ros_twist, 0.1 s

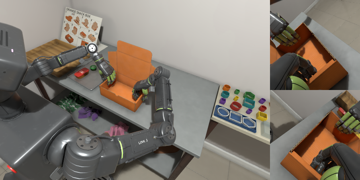R 518 -160 898, -1 -7 -100, -13 99 -6, 22, tips 18 29 124, 22 66 125, 4 65 124, -13 66 121, -27 70 109. L 521 89 901, 0 -2 -100, 13 99 -2, 22, tips 15 -30 124, 21 -67 125, 3 -66 124, -13 -66 121, -28 -70 109. Base. Camera -41 -400 1564, 64 32 -70, 49 -87 6

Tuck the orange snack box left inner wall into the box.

right_twist: {linear: {x: -0.013, y: 0.001, z: 0.184}, angular: {x: 0.25, y: 0.01, z: -0.09}}
right_gripper: {position: 0.037}
right_thumb: {thumb_x: -0.018, thumb_y: -0.057, thumb_z: 0.008}
right_index: {index_x: -0.006, index_y: 0.046, index_z: 0.006}
right_middle: {middle_x: 0.000, middle_y: 0.052, middle_z: -0.002}
right_ring: {ring_x: 0.000, ring_y: 0.057, ring_z: -0.002}
right_little: {little_x: 0.000, little_y: 0.052, little_z: 0.000}
left_twist: {linear: {x: -0.017, y: 0.015, z: 0.193}, angular: {x: 0.05, y: 0.01, z: 0.11}}
left_gripper: {position: 0.037}
left_thumb: {thumb_x: 0.002, thumb_y: 0.061, thumb_z: 0.008}
left_index: {index_x: 0.000, index_y: -0.051, index_z: 0.010}
left_middle: {middle_x: 0.009, middle_y: -0.056, middle_z: 0.008}
left_ring: {ring_x: 0.000, ring_y: -0.053, ring_z: -0.002}
left_little: {little_x: 0.010, little_y: -0.055, little_z: 0.000}
cmd_vel: {linear: {x: 0.000, y: 0.000}, angular: {z: 0.00}}
